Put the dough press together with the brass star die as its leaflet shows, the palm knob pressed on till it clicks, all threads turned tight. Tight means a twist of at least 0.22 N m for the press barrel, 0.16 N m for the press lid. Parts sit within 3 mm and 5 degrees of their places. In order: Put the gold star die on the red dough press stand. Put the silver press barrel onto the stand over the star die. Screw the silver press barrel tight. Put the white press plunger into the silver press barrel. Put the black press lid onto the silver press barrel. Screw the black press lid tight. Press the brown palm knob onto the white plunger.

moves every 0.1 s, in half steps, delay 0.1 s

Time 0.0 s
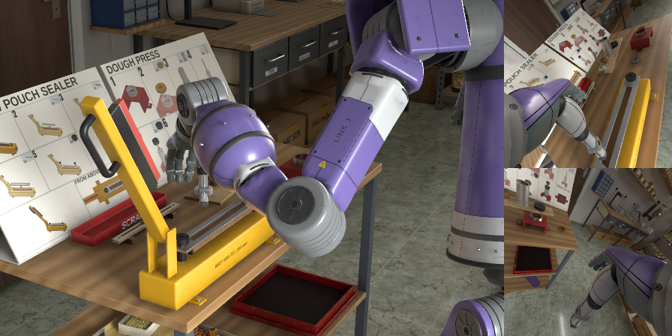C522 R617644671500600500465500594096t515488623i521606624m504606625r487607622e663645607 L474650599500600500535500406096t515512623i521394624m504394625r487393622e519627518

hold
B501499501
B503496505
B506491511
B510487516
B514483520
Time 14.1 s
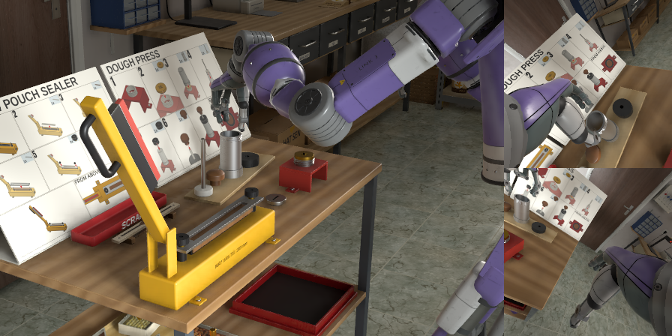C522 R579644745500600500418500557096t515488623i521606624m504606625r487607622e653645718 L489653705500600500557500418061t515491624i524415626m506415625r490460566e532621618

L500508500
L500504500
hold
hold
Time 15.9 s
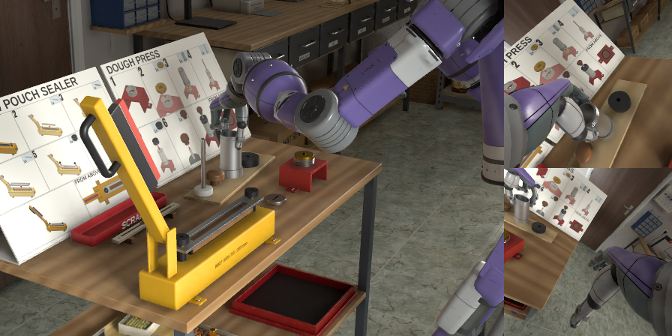C522 R579644745500600500418500557096t515488623i521606624m504606625r487607622e653645718 L488664705500600500558500418043t515481624i524423625m506423625r490460565e534624619

Lt504459484i498524494m499523492r500500497e479476488
Lm500523492e467462482
Lr500500497e463454482
L500500500t504460485m500522493e465452485
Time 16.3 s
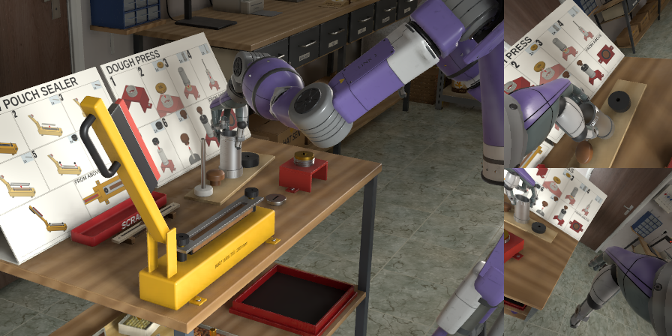C522 R579644745500600500418500557096t515488623i521606624m504606625r487607622e653645718 L488664705500600500558500418041t515480624i525424625m506424625r490460561e530619616

Lt504462486i497521495m499521493r500499497e468452488
L500500500t503465488i497519496m499519494e470450492
Lt503468490i497517496m500518495r500499498e472450495
L500500500t503470491m500517495r500499499e475450498
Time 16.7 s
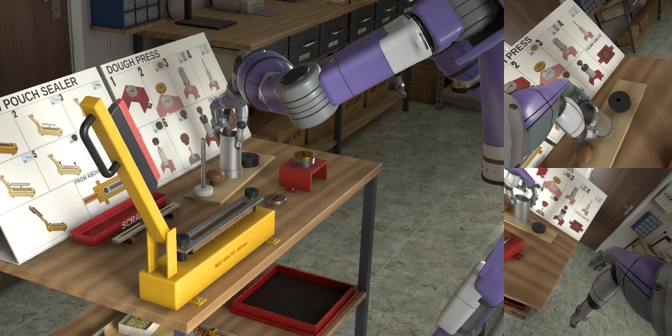C522 R579644745500600500418500557096t515488623i521606624m504606625r487607622e653645718 L488664705500600500558500418041t515480624i525424625m506424625r490459557e523609614

Lt503472492i497516497m500516496r500499499e477450502
Li498515497r500499499e479450503
Le481450507
Lt503470491i498516497m500517495e483450510
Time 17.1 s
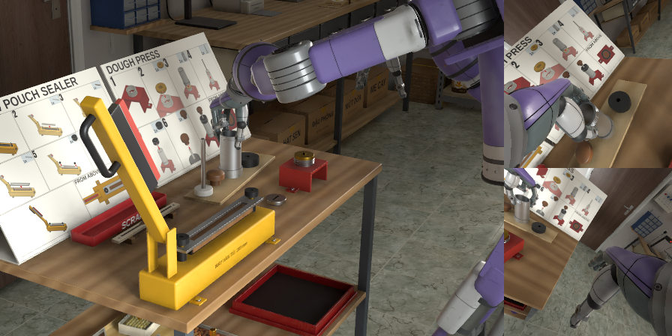C522 R579644745500600500418500557096t515488623i521606624m504606625r487607622e653645718 L488664705500600500558500418042t515481624i524424625m506424625r490457556e518598614

Lt504468490i498518496m500518494e486452513
Lt504466489m500519494e488452517
Li497519496e489450520
L500498500e492460517
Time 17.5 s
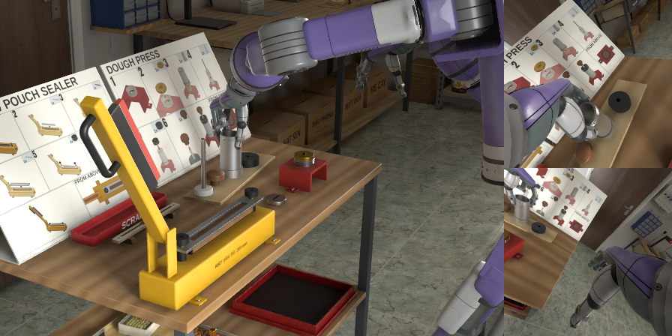C522 R579644745500600500418500557096t515488623i521606624m504606625r487607622e653645718 L488664705500600500558500418042t515480624i525424625m506424625r490457556e515587617

L500494500e495476509
L500488500
L500478500
L506466499
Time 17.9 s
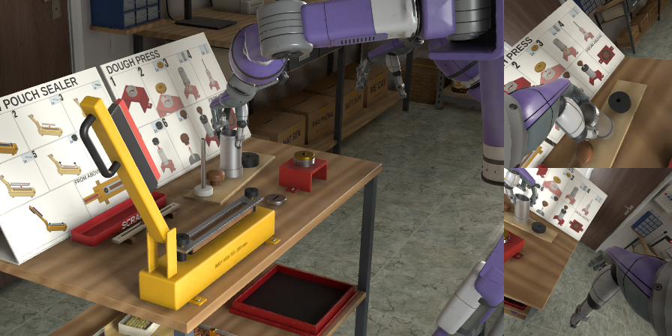C522 R579644745500600500418500557096t515488623i521606624m504606625r487607622e653645718 L488663705500600500558500418042t515481624i524424625m506424625r490457556e514582619

L519454498
L535446495
L555444490
L569448488500494500500e500474476
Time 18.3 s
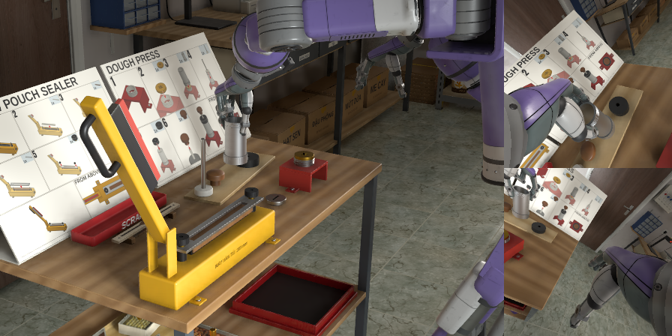C522 R579644745500600500418500557096t515488623i521606624m504606625r487607622e653645718 L492654705500600500558500418042t515481624i524424625m506424625r490457556e513577615

L570460490499480498500
L562470491499464498500
L548480494500452500500
L537486494500444500500
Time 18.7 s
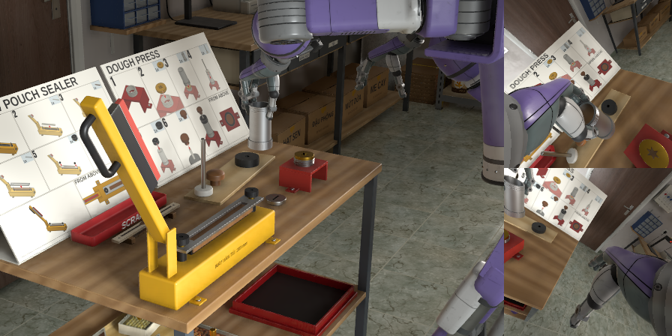C522 R579644745500600500418500557096t515488623i521606624m504606625r487607622e653645718 L507645702500600500569500428042t515481624i524424625m506424625r490457556e513574612

L531490497499440498500t503467489i498518496m500518494e499504551
L530492497498438501500e502504561
L527494496498440501500e504506562
L529494496497440499500e506502566
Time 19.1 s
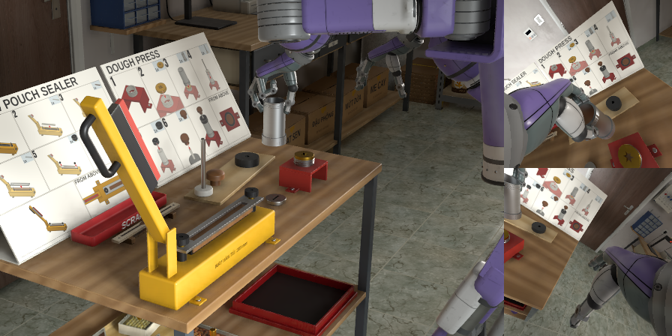C522 R579644745500600500418500557096t515488623i521606624m504606625r487607622e653645718 L514642701500600501593500464042t515481624i524424625m506424625r490457556e513576622

L529496496497438499500e509504567
L530494497498438501500e513510562
L531496497500438500500e516496563
L531500497500442500500e516478563
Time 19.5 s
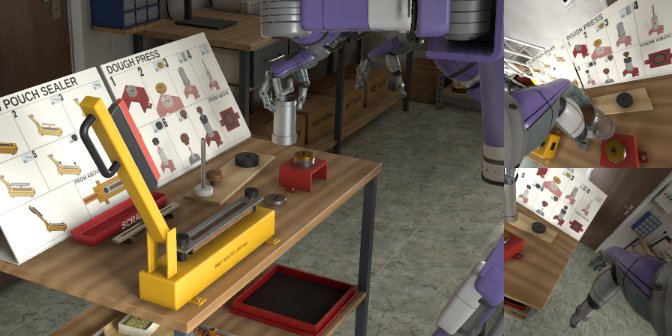C522 R579644745500600500418500557096t515488623i521606624m504606625r487607622e653645718 L520641700500600500600500509042t515481624i524424625m506424625r490457556e515577634

L531500497498448501500e516472559
L531500497497456499500e516474550
L529506496499464498500e516480539
L524510495500476500500e513488527
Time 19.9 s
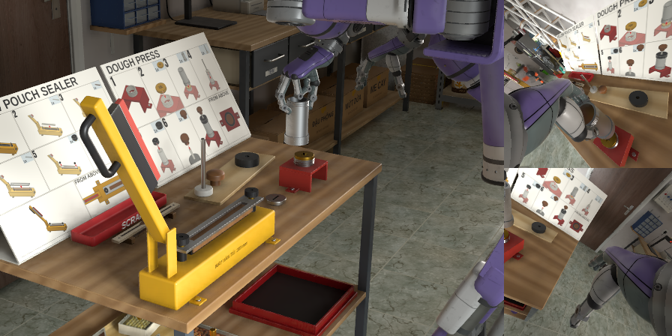C522 R579644745500600500418500557096t515488623i521606624m504606625r487607622e653645718 L527641699500600500588500547042t515481624i524424625m506424625r490457556e519572646

L516514497500486500500e509492520
L508514498e506494513
L502510499e504492509
Le503490505
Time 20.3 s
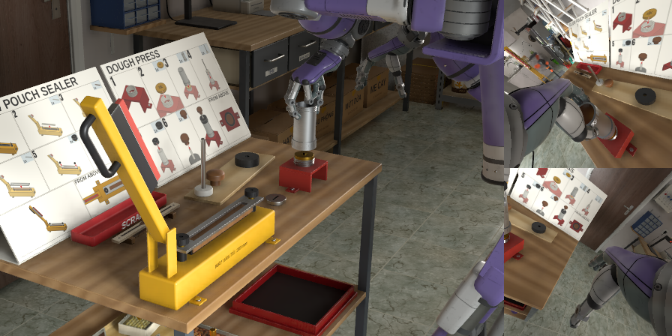C522 R579644745500600500418500557096t515488623i521606624m504606625r487607622e653645718 L530644698500600500582500557042t515481624i524424625m506424625r490457556e521570651

hold
hold
L501510502
L501520502
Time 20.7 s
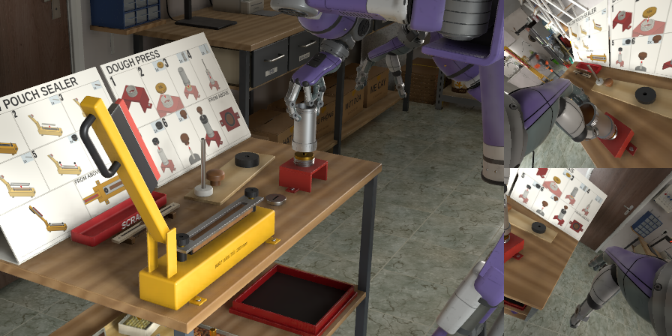C522 R579644745500600500418500557096t515488623i521606624m504606625r487607622e653645718 L531645698500600500582500557042t515481624i524424625m506424625r490457556e521569651

L500520500
L500516500
L500514500
L500512500
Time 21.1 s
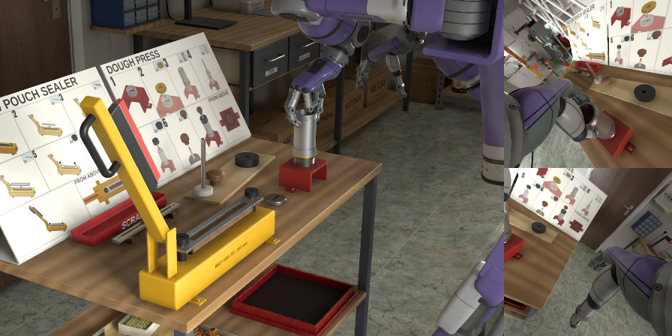C522 R579644745500600500418500557096t515488623i521606624m504606625r487607622e653645718 L531649698500600500582500557042t515481624i524424625m506424625r490457556e521572652

L500510500
L500508500500504500500
L500504500500528500500
L500504500500558500500e489478481
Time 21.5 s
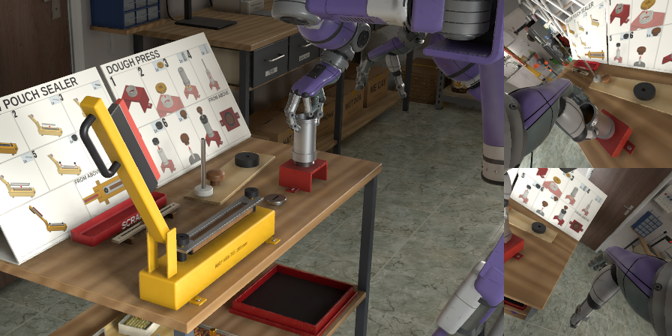C522 R579644745500600500418500557096t515488623i521606624m504606625r487607622e653645718 L531651698500600500583500556042t515481624i524424625m506424625r490457556e521573652

L499504498500586500500t503466489i498519496
L499504498500600500500t502473493i498514497m500514496e481462449
L499504498499608498500t501491498i499505499m500505499
L500504500499612498500t501500500i500499500m500499500
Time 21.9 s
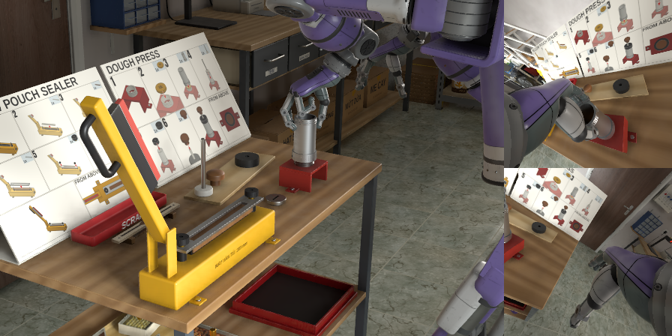C522 R579644745500600500418500557096t515488623i521606624m504606625r487607622e653645718 L531651698500600500600500503042t515481624i524424625m506424625r490457556e518567645

L500504500499610498500t501500500e473506389
L499504498502612499500t500499500e479526373
L498502496502612499500t499492500i499503500m500503500r500503510e491520385
L499498498502612499500t500480497i499509499m500509498r500502508
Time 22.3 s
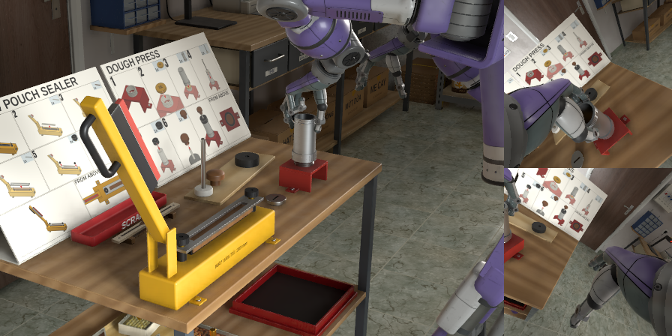C522 R579644745500600500418500557096t515488623i521606624m504606625r487607622e653646718 L530652698501600499570499428046t516484624i524423625m506422625r490457556e513566624

L500500500502602499500t501469492i498516497m500515496r500500503
L503500501501594497500t502468490i498518496m500517495r500500497
L500498500501574497500t502473493i499515497m500515496r500500497e517412561
L498498501502542499500t503478495i499511498m500512497r500500497e511456539
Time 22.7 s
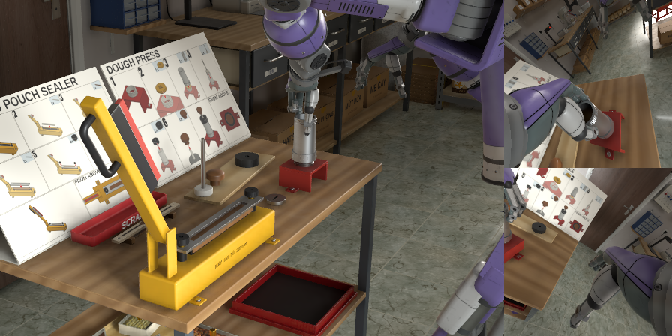C522 R579644745500600500418500557096t515488623i521606624m504606625r487607622e653645718 L531652698500600498499498400042t514480624i523424625m506423625r490459561e514556619

L496498502503522501500t503482496i499509499m500509498r500499497e503494507
L496498502501516502500t501487497i499506499m500506498
L499498503500516500500t500491498i499505499m500505499r500499498e491530471
L501498502502518499500t498493499i499504499m500504499
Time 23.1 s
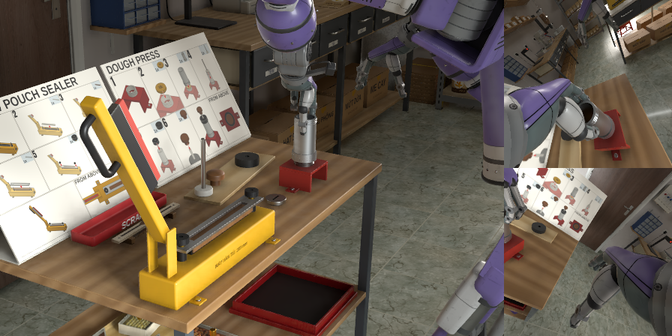C522 R579644745500600500418500557096t515488623i521606624m504606625r487607622e653645718 L530652698500600499476499403043t517481624i524423625m506423625r490458558e515552622

L501498502502518499500t498489498i499506499m500505499r500499499
L500498500500518500500t499483497i499508499m500508498
L498498501500516500500t500477495i499511498m500510497
L499498503500516500500
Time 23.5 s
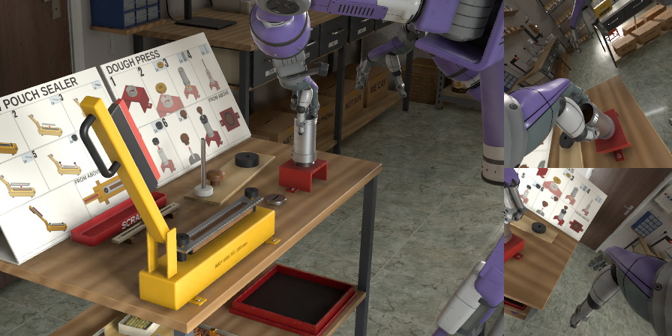C522 R579644745500600500418500557096t515488623i521606624m504606625r487607622e653645718 L530652698500600499464500407043t516482624i524423625m506423625r490457556e514561616

L501498502500516500500t500479495
L500496500502518499500t499480496i499510499m500509498
L498498501502518499500t499481496i499509499e499528489
L499498503500530500500t499482496m501508498e499540498
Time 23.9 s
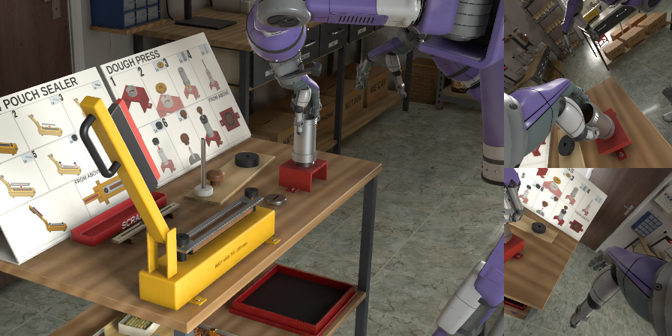C522 R579644745500600500418500557096t515488623i521606624m504606625r487607622e653645718 L530652698500600499452500412043t516481624i524424625m506424625r490457556e513567615

L498498501498562501500t499484497i499508499m501507498
L499498503500592500500t499486497i499507499m500506498
L499498503502606499500t499487498i499507499e505532579
L501498502502606499500t499488498
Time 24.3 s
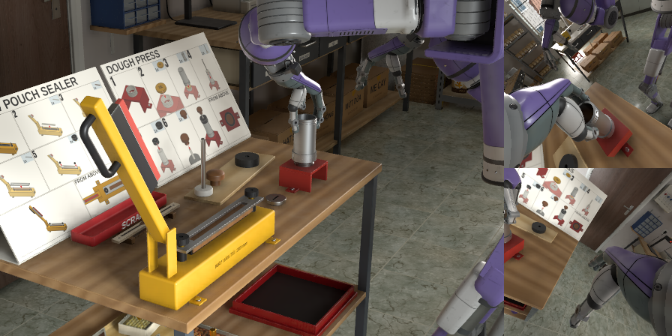C522 R579644745500600500418500557096t515488623i521606624m504606625r487607622e653645718 L530652698500600499420499440043t515481624i524423625m506423625r490457556e513577619

L502498504500592500500t499487498
L501498502498570501500t499486498e514502568
L501498502498538501500i499508499m500507499
hold
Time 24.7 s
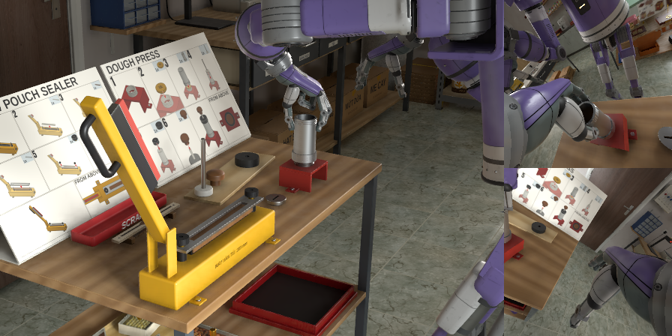C522 R579644745500600500418500557096t515488623i521606624m504606625r487607622e653645718 L530652698501600500400501503043t515482624i524423625m506423625r490457556e516580635

Lt499487498i499507499
Lt499488498i499506499m501505499
Lt500492499i499504500m500503499
L503498501499496503500t500498500i500501500m500501500
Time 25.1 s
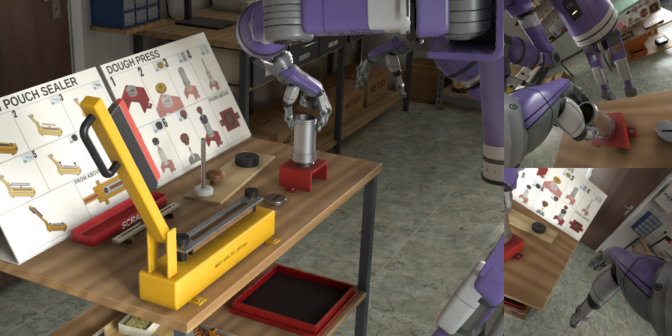C522 R579644745500600500418500557096t515488623i521606624m504606625r487607622e653645718 L530652698501600500400501508043t515482625i524423626m506423625r490457556e516580637

L503498501499486503500t500501500i500499500m500499500
L502498499501466502500t500501500i500499500
L501500497500442500500t500501500i500498500m500497500
L501502497500414500500t500502500i500497500m500497500e487488424
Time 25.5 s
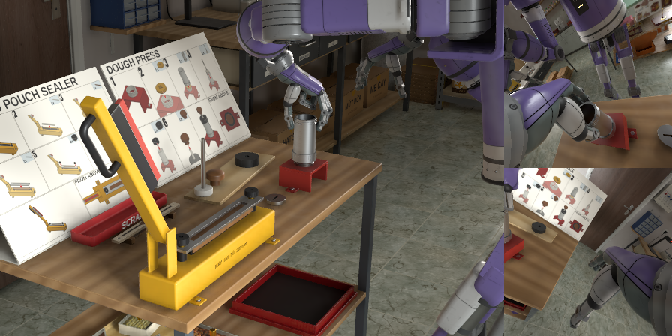C522 R579644745500600500418500557096t515488623i521606624m504606625r487607622e653645718 L530652699499600499400499495047t515484625i525422626m506422625r490457556e515579634

L499500498502400499500t500505500i500496500m500496500r500501502
L499498498503398501500i499497500m500498500r500501505e495468421
L499500498501404502500t500502500r500502506
L502500499502424499500r500501506
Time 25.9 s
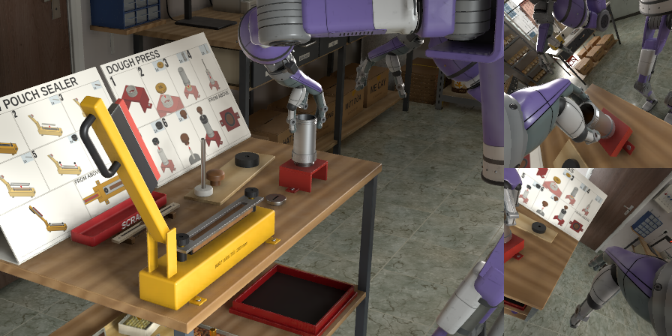C522 R579644745500600500418500557096t515488623i521606624m504606625r487607622e653645718 L530652698499600499427498432055t515488625i524418626m506418625r490458559e513575617

L503500501504444498500r500501505e500452491
L500500500502454499500e501450506
L500500500500456500500e502468504
L502500499500456500500
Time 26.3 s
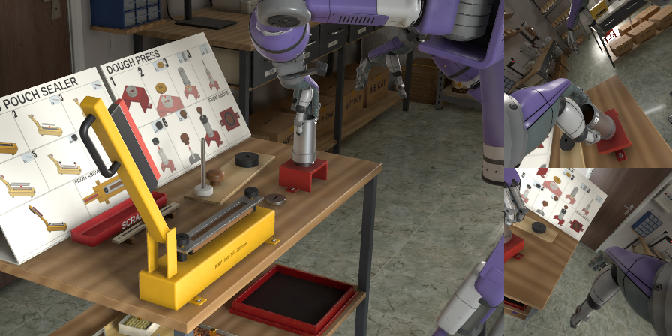C522 R579644745500600500418500557096t515488623i521606624m504606625r487607622e653645718 L530652698499600499466499406055t515488625i524418626m506418625r490460565e513565614

L504500498500450500500
L502500499500440500500
L496498502501436502500
L496500502501424502500e501552497
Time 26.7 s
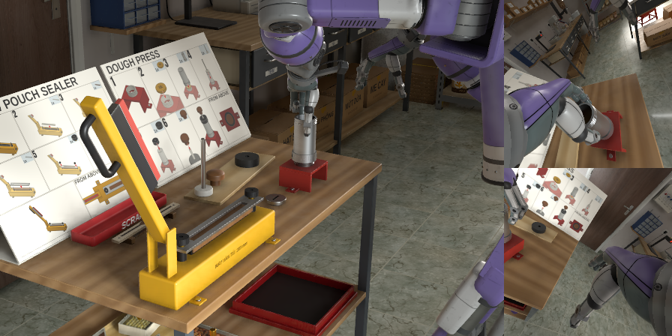C522 R579644745500600500418500557096t515488623i521606624m504606625r487607622e653645718 L531652698500600499503499400055t515488625i524418626m506418625r490460566e513570610

L498500501501406502500
L499498503501396502500e503550554
L499500503501392502500
L501502502501390502500e511544592
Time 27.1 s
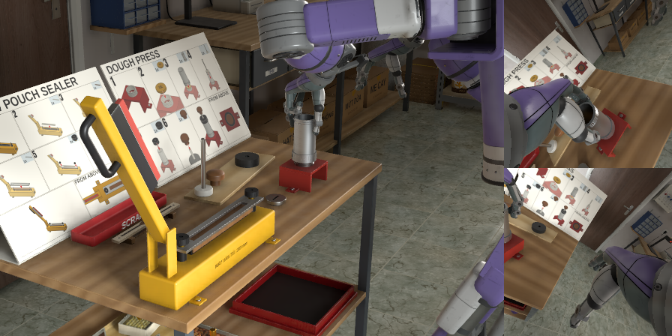C522 R579644745500600500418500557096t515488623i521606624m504606625r487607622e653645718 L530652698500600499565499424055t515488625i524418626m506418625r490460566e514581614

L502502499501390502500
L500500500499400503500t500496500i500504500m500505500e520536587
L502502499496416502500e521524574
Lt500496500i500505500m500505500
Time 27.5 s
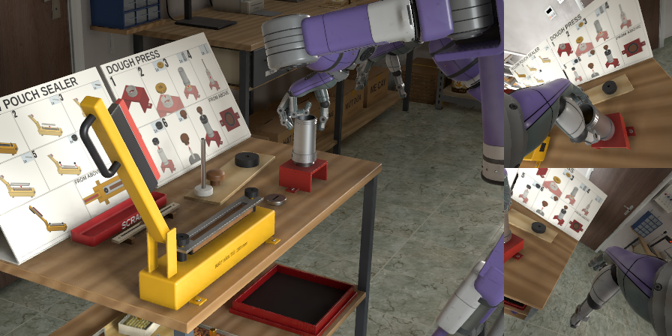C522 R579644745500600500418500557096t515488623i521606624m504606625r487607622e653645718 L530652698500600501600500494054t515488625i524419626m506419625r490460566e517591633

L503500501498516501500t500495500i500505500m500505500
L500502500497566499500i500505500m500501500e480468456
L499500498497594499500t500500499i500502499m500502499
L502502499499608498500t501484496i499508498m500509497r500500499e479454411
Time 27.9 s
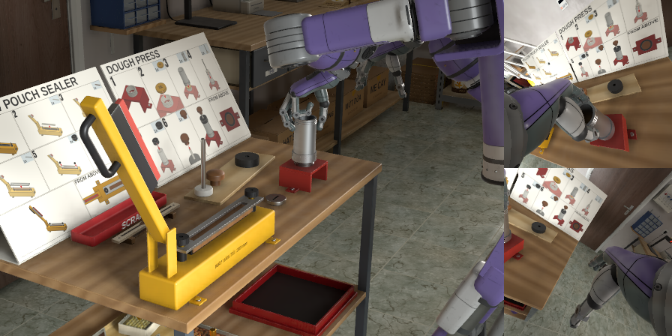C522 R579644745500600500418500557096t515488623i521606624m504606625r487607622e653645718 L530652698499600500600501490045t515484625i524424626m506423626r490460566e517589633

L502500499499610498500t502467491i498515497m500516495r500500497
L502500499499610498500t504457485i498521495m500521493e493454413
L500500500499612498500t503458485r500500497
L500500500501604497500t503460486i498521495r500500497e498444457
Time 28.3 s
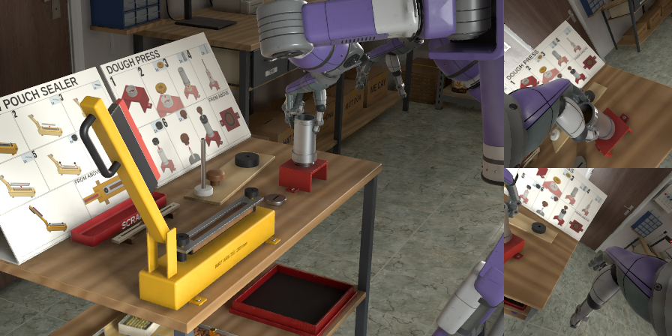C522 R579644745500600500418500557096t515488623i521606624m504606625r487607622e653645718 L531652698499600498562499421042t516482624i524426625m506425625r490460563e514579615

L500500500501586497500t502465489i498518496m500518495
L502500499501572497500t502472492i498515497m500515496r500500497
L502500499499562498500t501480495i498510498m500511497
L498500501499548498500t501487498i499507499m500508498r500499497
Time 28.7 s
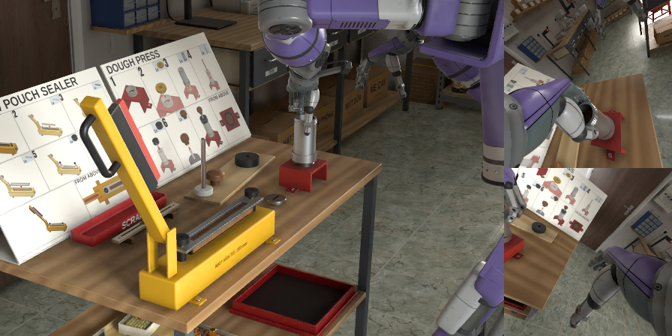C522 R579644745500600500418500557096t515488623i521606624m504606625r487607622e653645718 L531652698499600499498499400041t514482624i524426625m506425625r490460560e513567611

L496498502500534500500t502491499i499505499m500506499e504464533
L496498502501530502500t501494500i500503500m501504500
L498500501500532500500t499490499i499504500r500498499
L500500500500532500500t499484497i499507499m500507498e495558476
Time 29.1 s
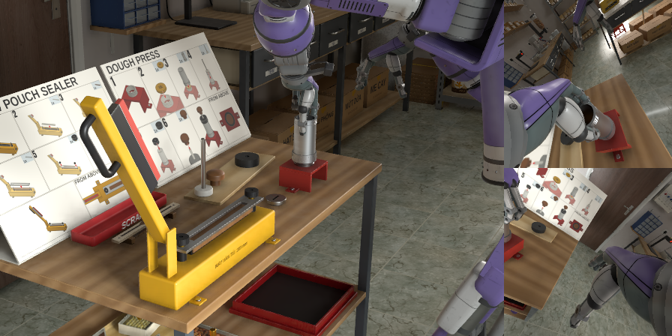C522 R579644745500600500418500557096t515488623i521606624m504606625r487607622e653645718 L530652698499600500469499405044t517484625i524426625m506425625r490459557e514560617

L500500500500532500500t499476495i499511498m500511497
L498500501498546501500e500560496
L498500501497574499500i498511498m500511497
L498500501499598498500t499478495i498510498m500510497
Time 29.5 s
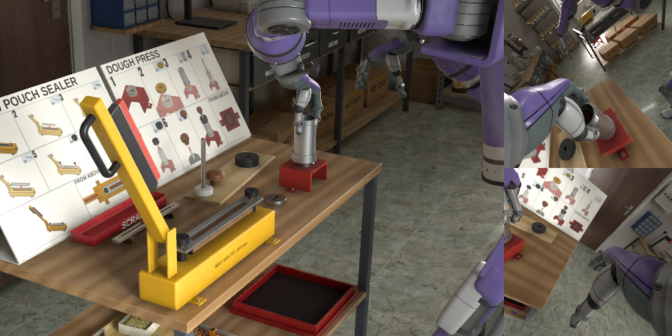C522 R579644745500600500418500557096t515488623i521606624m504606625r487607622e653645718 L530652698499600499444499417042t516483625i525426626m506425625r490457556e513572614

L500500500499610498500t499480496e506532581
L498500501500604500500t499488498i499506499m500506498
L499500503498590501500t500498500i500501500m500501500e512506585
L501500502498554501500t500501500i500499500m500499500
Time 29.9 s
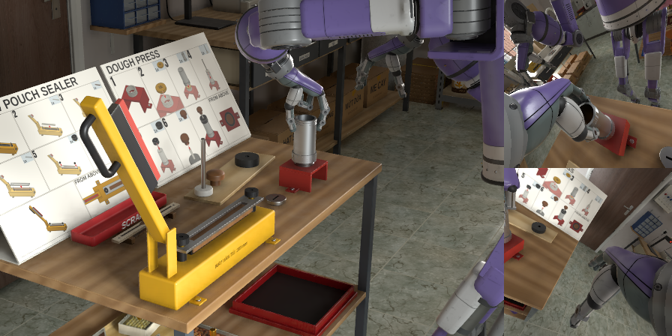C522 R579644745500600500418500557096t515488623i521606624m504606625r487607622e653645718 L530652698500600500402500478043t516483625i524425626m506425625r490457556e515580628

L500500500498496501500t500501500i500499500m500499500
L498500501499444503500t499501500i500498500m500498500
L499500498499410503500t499502500i500498500m500497500e488486422
L499500498501398502500t499505500i500494500m500495500r500501503
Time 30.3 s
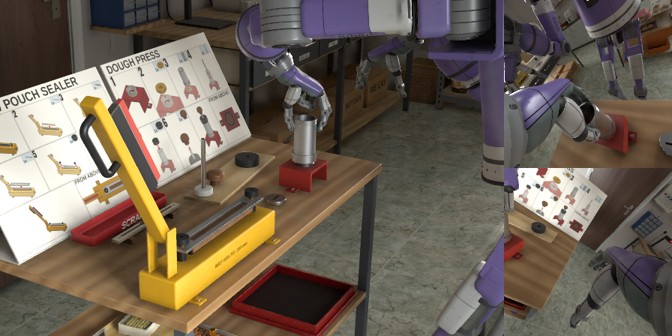C522 R579644745500600500418500557096t515488623i521606624m504606625r487607622e653645718 L530652699499600499402499481047t516485625i524423626m506423626r490457556e515580630

L499498498503400501500t499504500i500495500r500502506e495470423
L500500500502404499500t499501500r500502507
L500498500502424499500i499500500r500501505e499446474
L502500499502444499500r500501503
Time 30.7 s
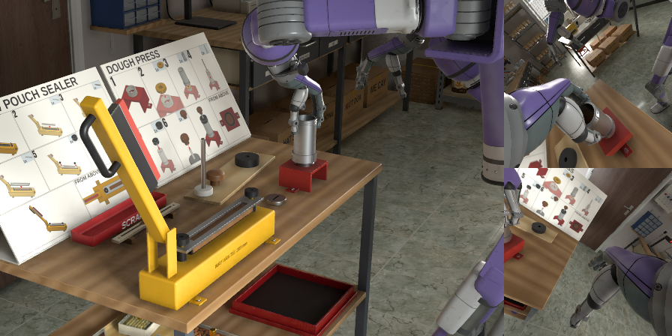C522 R579644745500600500418500557096t515488623i521606624m504606625r487607622e653645718 L530652698499600499440498420056t515489625i524418626m506419626r490459562e513574614

L502500499503454501500r500500502
L502500499500456500500e502472499
L504500498499456498500r500500501
L502502499500446500500
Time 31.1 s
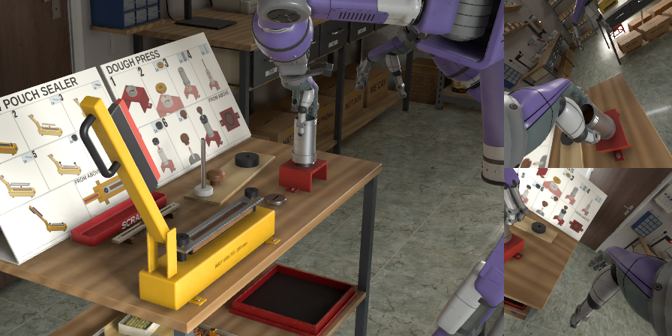C522 R579644745500600500418500557096t515488623i521606624m504606625r487607622e653645718 L530652698499600499474499403055t515488625i523418626m506418626r490459565e513564614

L500500500501440502500
L496498502503436501500
L498498501501424502500
L498500501501406502500e502554528
